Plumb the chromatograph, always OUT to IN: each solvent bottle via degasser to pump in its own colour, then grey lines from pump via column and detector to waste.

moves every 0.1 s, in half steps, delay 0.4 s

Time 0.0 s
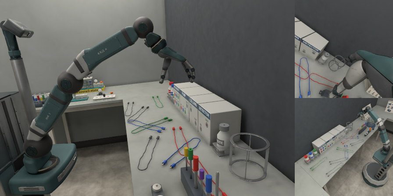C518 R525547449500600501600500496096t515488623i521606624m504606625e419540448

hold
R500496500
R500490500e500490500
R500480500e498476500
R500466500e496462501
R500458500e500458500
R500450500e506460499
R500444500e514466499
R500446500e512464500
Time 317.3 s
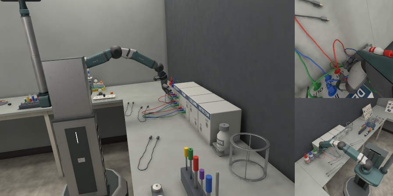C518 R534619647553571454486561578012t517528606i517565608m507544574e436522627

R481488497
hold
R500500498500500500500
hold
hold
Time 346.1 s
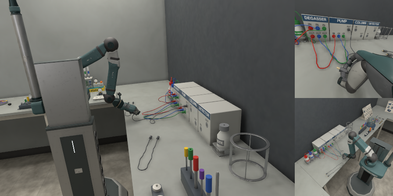C518 R466641594530582549585500448001t517535605i518558607m507545562e439513580

R573482425514530512500
R589476442517526515500
R600472459519524517500
R606470468519524517500
R607470472519524517500
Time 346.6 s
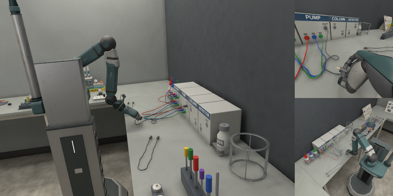C518 R476639570539581544568507427001t517535605i518558607m507545562e435507565

R605472474519524517500
R605476476520524519500
R605478476518524519500
R605478476518524519500
R605480476516526517500
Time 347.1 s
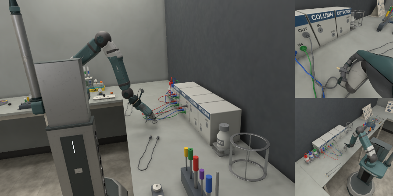C518 R503632562537578550548530418001t517535605i518558607m507545562e432503564

R604482478516524517500
R591486485510520512500
R576490494507512507500
R559492501505506503500
R547496503
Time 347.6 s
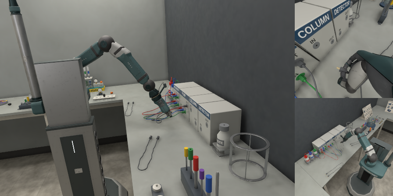C518 R530626556536576555522550416001t517535605i518558607m507545562e440515562

R529498503
hold
Rt504521487i504481487
Rt503517490i503484490m500501499
R502500500t503513493i503487493m500501498
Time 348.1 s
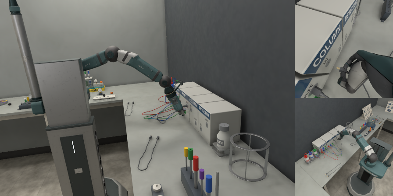C518 R547625556536575555512555417001t517535605i518558607m507545562e445528562

R512500500500502500500t502509495i501491495
R523500502502502502500m500499500
R525500503t502510495
R521500502t502511494i502489494m500500501
R514500501t502510495i502491495m500500501
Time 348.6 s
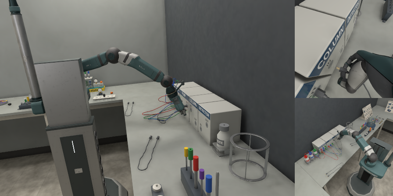C518 R548625556536575555512555417002t518535605i518558607m507546561e446529562

R511500502
hold
hold
R502498500t503512494i502488494
Rt503515492i503486492
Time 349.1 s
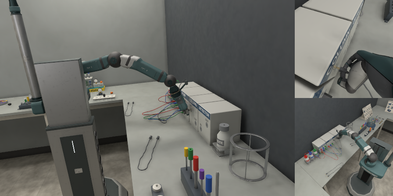C518 R553625556536575556511556418002t518535605i519558607m507545562e447535563

Rt503517490i502484490
Rt503518489i503484490
R506500501t503520487i504482488
R508498500t504522486i504480486
R511498502
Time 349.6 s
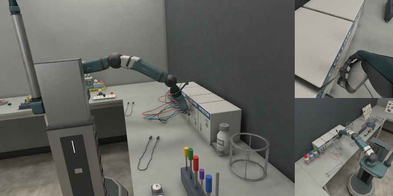C518 R554624556536575556511556418002t518535605i518558607m507545562e448536563

hold
R506498501500500500500
R506498501
hold
hold
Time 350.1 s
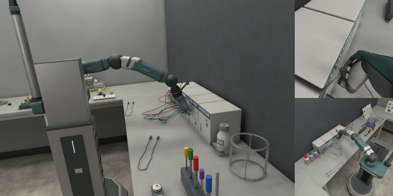C518 R555625556536575556511556418001t517535605i518558607m507545562e448537563

R504498499t503516491i503485491
R502500500t501505498i501495498
Rt500499500i500501500
R500500500t500496501i499503500
R491500498t500495501i499503500
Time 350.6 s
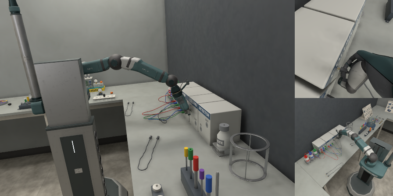C518 R555625556536575556511556418001t517535605i519558607m507545562e448538563

R481500495
R475500495498498498500t501499499i500502500m500500501
R477500494497496496500t501500499m500499506
R485502497t501500500m500499508
Rm500498508
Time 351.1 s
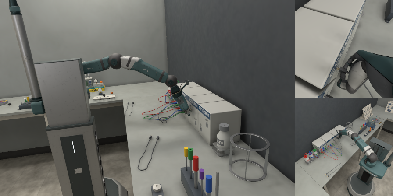C518 R553625556536575556511556418008t516530606i518562607m507545562e447535563

Rm500500506
Rt500504501i500496501m500500504
hold
Rt500504500i500495500
Rt500503500i501495500
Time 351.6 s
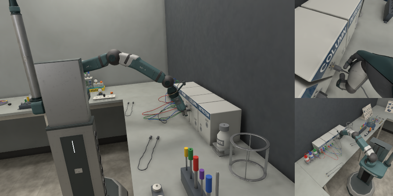C518 R550625555536575555513555417008t517530606i518563607m507543572e446530562

Ri501495500
Rt500502500i500495500
Rt500497500i500495500
Rt501503498i501495498
Rt501509495i502491494m500500497
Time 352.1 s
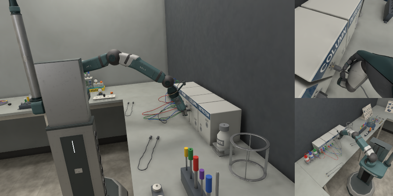C518 R550625555536575555513555417000t517536607i519556608m507543574e446530562

Rt501509496i502493495
Rm500500497
Rm500500497
Rt501508497m500500497
Rt501510496i499491495m500500497
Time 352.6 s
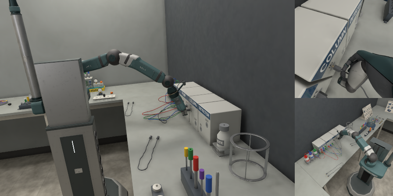C518 R550625555536575555513555417000t518537606i520552607m507543572e446530562

Rt501511494i500490493m500500497
R502500500t501514492i500487491m500500497
R506500501t502515491i502485490m500500497
R511498502t502516491
R515498503i503485490m500501498
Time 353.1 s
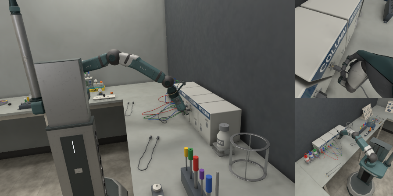C518 R550625555536575555513555417000t518538606i521552608m507543567e446530562

R517498505
R520500506m500501499
R519500505500498500500
hold
R515498503
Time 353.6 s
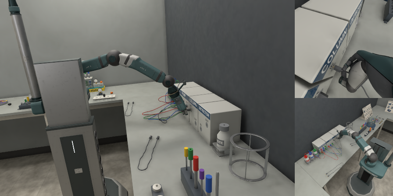C518 R551624555537575555513555417000t516539605i519552607m507544563e447532562

hold
hold
R504498501
R496500499
R496500499500500500500
hold
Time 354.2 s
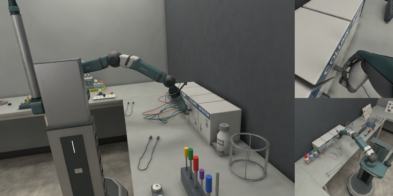C518 R552625556536575556513555417000t515539605i519552607m507545563e447534562

Rt504514492i503486491
Rt503509495i502489494m500501499
Rt503507496i502492495
Rt503503498i501497497m500500502
Rt502496501i499506499m500498507
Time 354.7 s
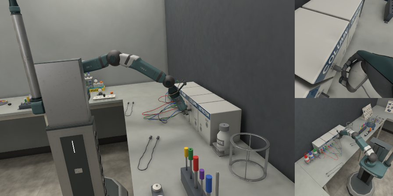C518 R551625555537575555513555417000t516539605i519552608m507545562e446532562

Rt501491502i498513500m500498510
R500500500t501490502i499513500m500499505
Ri499508501m500500502
Rt500497499m499500503
Rt500500499
R498498498
R490488492
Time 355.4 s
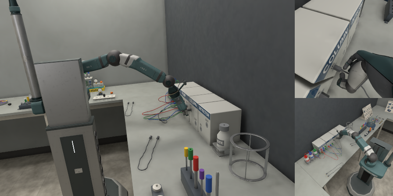C518 R551625555537575555513555417010t517529607i518565607m507543571e446532562

R481478483500502500500
R472470479500504500500
R464468480500504500500
R450464485500504500500
R441462489
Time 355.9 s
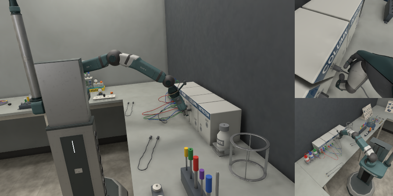C518 R550623554537575555513554417011t518529606i518566608m506543574e445528562

R448468492500502502500
R464478495500502502500
R483490497
R494496499
hold
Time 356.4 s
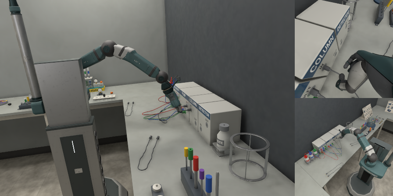C518 R540615550539575554511554417011t518529606i518566608m506543574e439515561

hold
R488506523498494498500t500498500i500501500
R472512546497486496500
R456516569495478493500
R449518583493474493500
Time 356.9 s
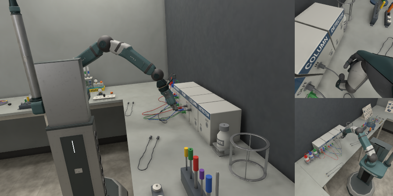C518 R535612550539575554510555417011t518529606i518566608m506543574e436510560

R444520592493470493500
R443522594492470491500
R443522594492470491500
R443522594492468491500
R443522596492468491500
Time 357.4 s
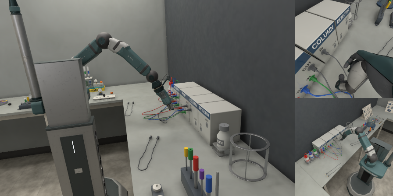C518 R525616565533576556526550417013t518527606i518567608m506543574e432503568

R445522596492468491500
R443522596492466491500
R443522596492466491500
R443522598494466491500
R443522598494466491500
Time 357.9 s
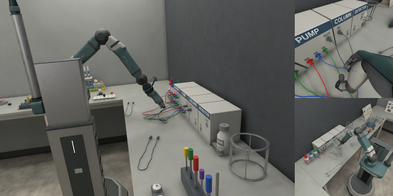C518 R510622588524578559552541425013t518527606i518567608m506543574e429499578

R441522599494464489500
R441522599494464489500
R441522599494464489500
R443520598494464489500
R441520599494464489500
